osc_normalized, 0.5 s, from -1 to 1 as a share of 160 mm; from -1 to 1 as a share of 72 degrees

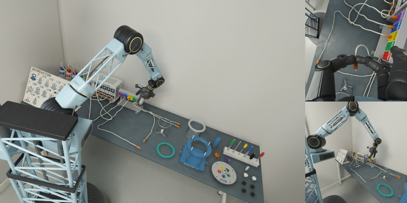R 614 -311 1010, -3 38 -92, 100 3 -2, 0, tips 0 -12 158, 30 105 171, 0 8 161, -30 104 172. Base. Camera -588 -432 2015, 78 1 -62, 15 -97 17

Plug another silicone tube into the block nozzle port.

[0.205, 0.189, 0.082, 0.107, -0.326, 0.412, 1.00, 0.000, 0.020, -0.012, 0.000, -0.018, 0.009, 0.000, -0.019, -0.018, 0.000, -0.018, 0.008, 0.000, 0.000, 0.000]
